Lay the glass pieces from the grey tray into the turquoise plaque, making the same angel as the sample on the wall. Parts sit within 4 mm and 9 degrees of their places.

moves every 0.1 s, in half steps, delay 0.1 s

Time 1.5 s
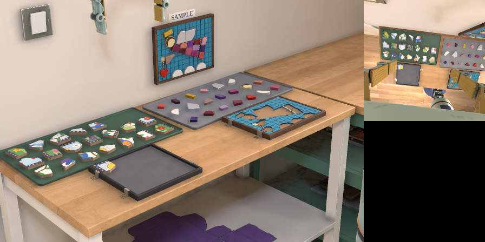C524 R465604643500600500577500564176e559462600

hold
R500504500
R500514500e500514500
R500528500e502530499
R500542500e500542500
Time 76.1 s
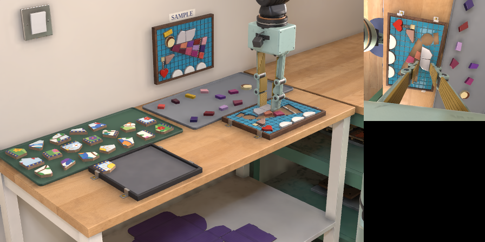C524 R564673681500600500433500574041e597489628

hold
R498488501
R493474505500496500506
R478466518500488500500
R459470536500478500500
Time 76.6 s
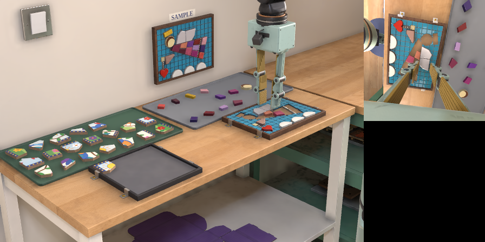C524 R563669682500600500431500573042e598487625

R439478552499468498500
R427488560499462498500
R429508559500464500500
R441522548501470502500
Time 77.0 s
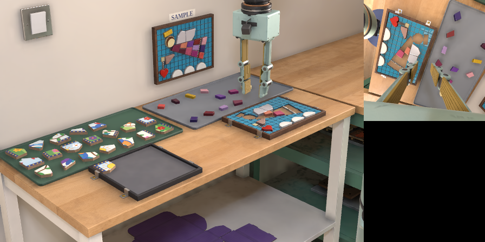C524 R549665693501600499416501554047e591492632

R460528533502478503500
R476526522502486503500
R490514510
hold
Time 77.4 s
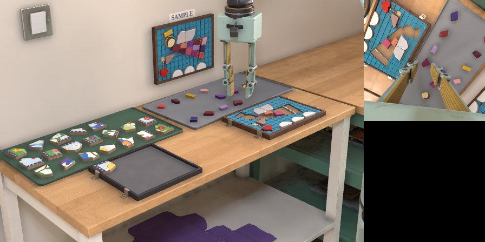C524 R542670699501600499409502542047e586496637

hold
hold
R501508502
R501514502
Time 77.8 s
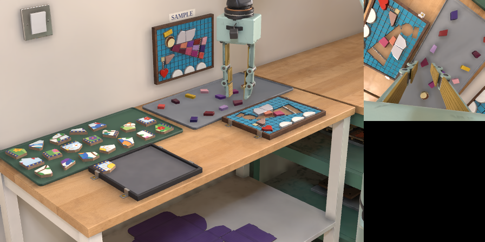C524 R542671700500600500409500542047e585497637

R500518500
R499514498
R500510500
R500508500
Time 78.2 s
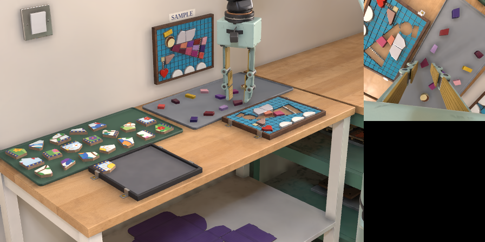C524 R542674700500600500409500542047e584498639

hold
R500502500
R500500500500500500482
hold
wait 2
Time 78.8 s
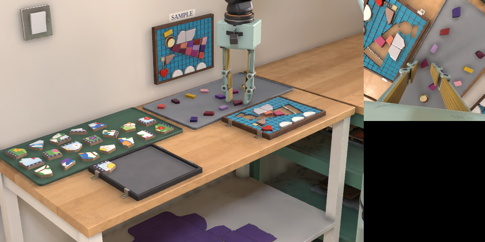C524 R542675700500600500409500542047e584498639

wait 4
R500500500500500500495
hold
hold
R502488499
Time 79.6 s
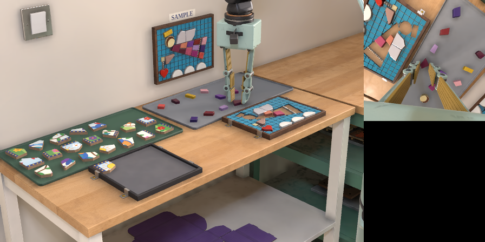C524 R542675700500600500409500542032e584498639

R502474496500506500500
R505462489500522500500
R507458483500542500500
R511468473500560500500
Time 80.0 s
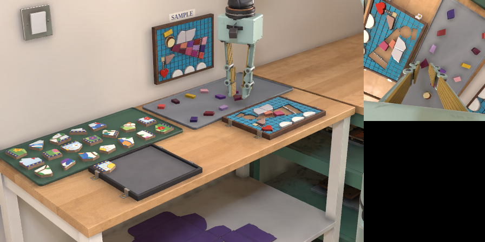C524 R543668698500600500417500556032e588494634

R512480468499572498500
R510492466497576499500
R512496465497578499500
R513500466498578501500
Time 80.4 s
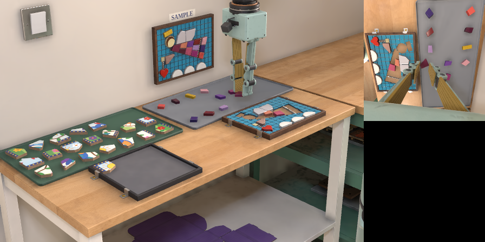C524 R545665691500600501460499592032e590491628

R512502465497578499500
R512500465497578499500
R512498465499576498500
R513500466499578498500
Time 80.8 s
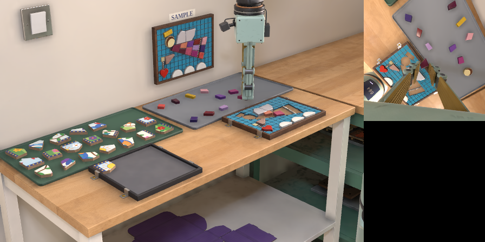C524 R548665683500600501518499598032e592488624

R515500465497578499500
R513500466498578501500
R514498464500578500500
R512500465499578498500
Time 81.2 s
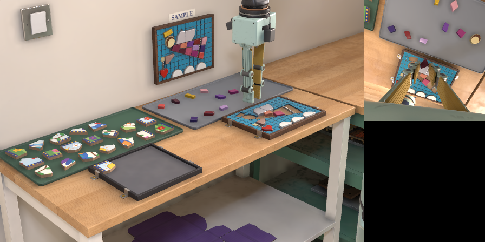C524 R551665677500600501564500577032e594487620

R512500465497578499500
R513500466498578501500
R515500465498578501500
R513502466497574499500
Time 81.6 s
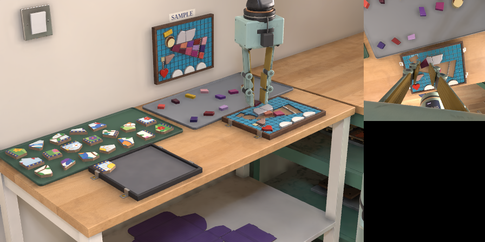C524 R554665668499600501598500521032e596484615

R511512470497566499500
R508518477499554498500
R506520484499536498500
R503516491498520501500
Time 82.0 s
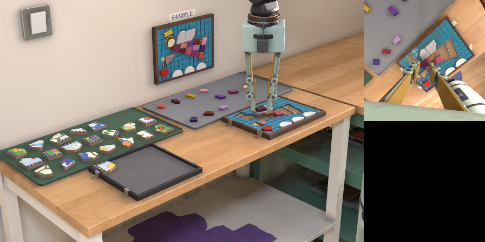C524 R555668663500600500598500482032e596484614

R502510496498510501500
hold
hold
R500504500
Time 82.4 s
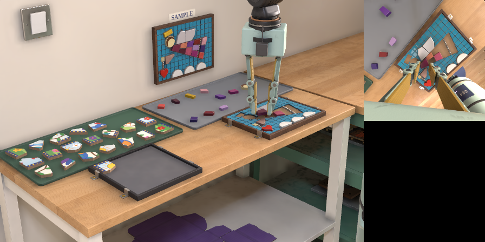C524 R556670662500600500597500476032e595484615

R499512498
R499516498
R500514500
R500508500
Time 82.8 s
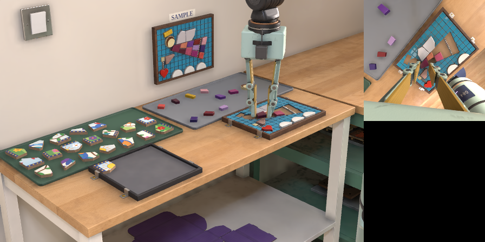C524 R556672662500600500597500476032e593486617

R500506500
hold
hold
hold
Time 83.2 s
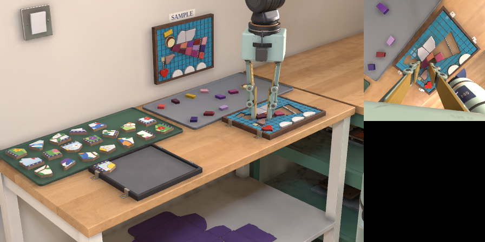C524 R556673662500600500597500476032e593486618

hold
R500500500500500500510
R500500500500500500506
hold
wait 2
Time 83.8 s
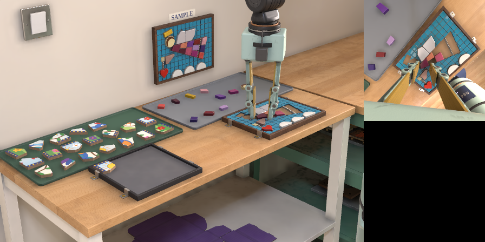C524 R556673662500600500597500476039e593486618

hold
R499488503
R498476508500504500512
R499466527500518500500
R496468551500534500500
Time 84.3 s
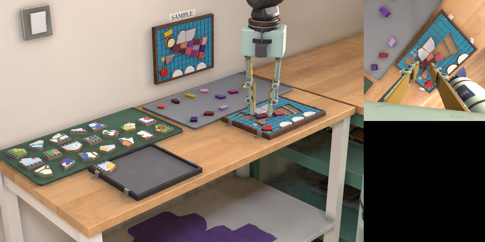C524 R556670664500600500596500473039e594485616

R494476579500550500500
R493488595500560500500
R491496603502564499500
R491500603502566499500
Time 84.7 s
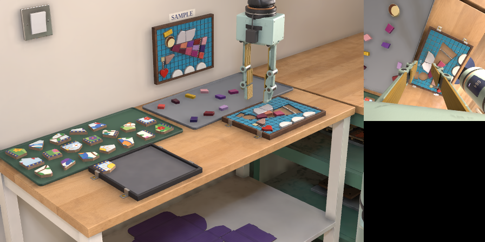C524 R554665683499600499576500434051e596487624

R493502602502566499500
R494502604503566498500
R493500602504566499500
R493502602504564499500
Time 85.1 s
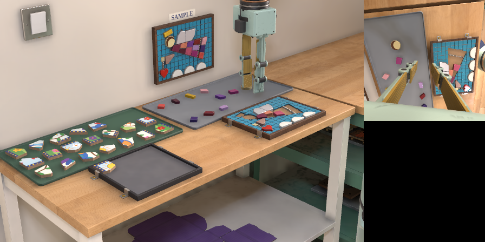C524 R553665703500600498541498409051e594492634

R494502604504564499500
R493504602504564499500
R494514589504556499500
R494526575504546499500
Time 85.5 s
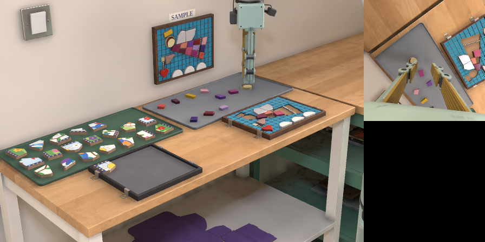C524 R552665724500600498494498400051e592500647

R496530551504532499500
R497524531506520501500
R499514513
R499506503506502501500
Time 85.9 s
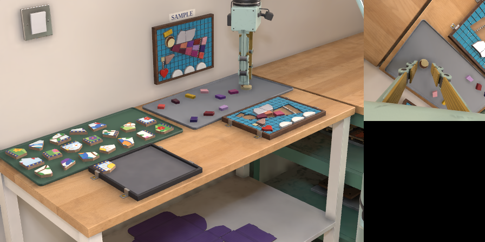C524 R551670734500600498473498404051e590507657

hold
hold
R498506501502502499500
R500512500
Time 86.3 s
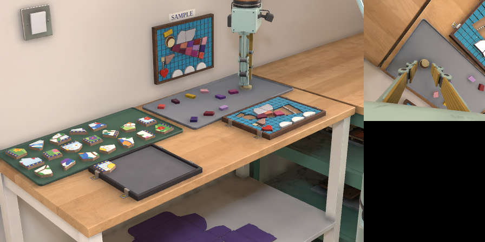C524 R551671734500600500473500404051e590506656

R500516500500502500500
R500516500
R500512500
R500508500
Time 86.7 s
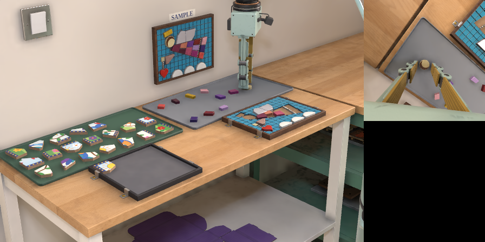C524 R551674734500600500471500404051e589508658

hold
R500502500500500500482
hold
hold
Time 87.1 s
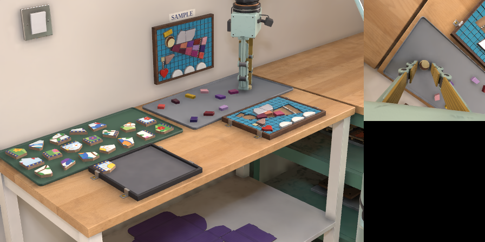C524 R551675734500600500471500404051e589508658

hold
hold
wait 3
R499488498
R498474494500498500500
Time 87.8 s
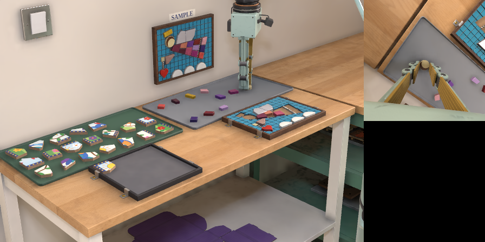C524 R551675734500600500471500404036e589508658

R499460474500492500500
R497458451500486500500
R495466423499482498500
R492480408497478499500
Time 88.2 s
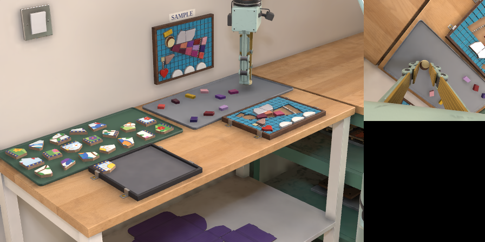C524 R550667727500600501479501402036e591500648

R493492402497476499500
R495496401497476499500
R493500402494474499500
R493500402494474499500
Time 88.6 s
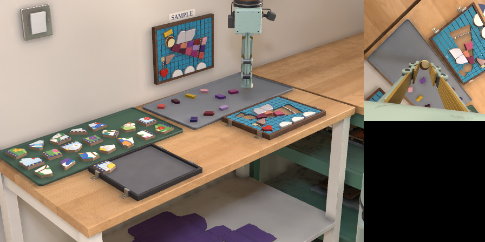C524 R549665706500600502496502400036e591493634

R493500402494476499500
R495500401496476501500
R495500401496474501500
R493502402496474501500
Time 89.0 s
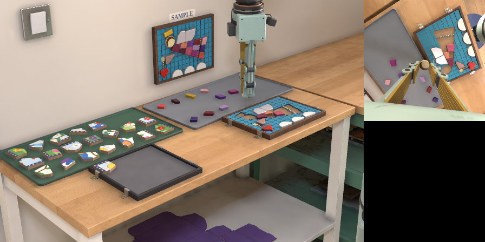C524 R547665687500600502512502401036e592489626

R494510414494478499500
R495518430494482499500
R496522452496488501500
R498518472496494501500
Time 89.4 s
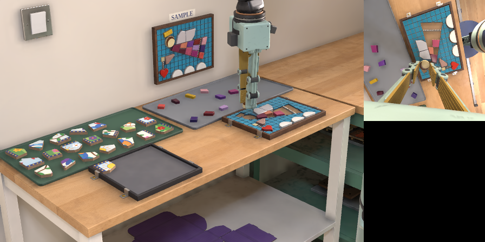C524 R546667667501600501530501405036e590486616

R499512488
hold
hold
R500500500
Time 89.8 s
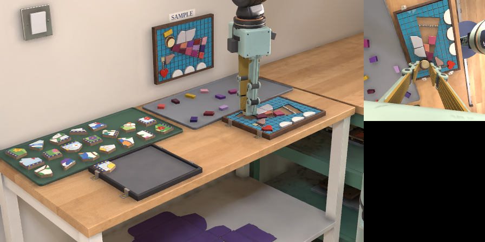C524 R546669665500600500532499405036e589487617

hold
R500506500
R500510500
R500514500
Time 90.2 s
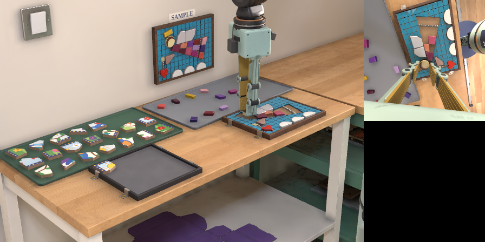C524 R546671665500600499532499405036e589487618

R500514500501500502500
R500512500
R502506499
hold
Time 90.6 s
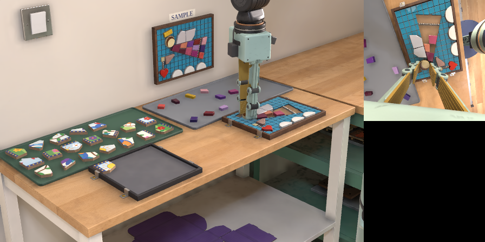C524 R546673665500600500532500405036e588488619

hold
hold
R498500501500500500510
R500500500500500500505
hold
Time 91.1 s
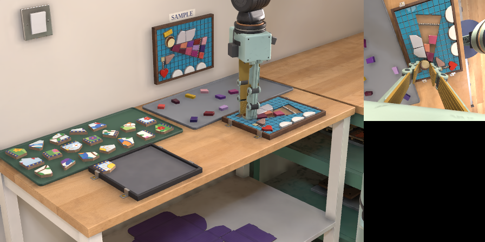C524 R546673665500600500532500405039e588488619

R500500500
hold
hold
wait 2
R499488503
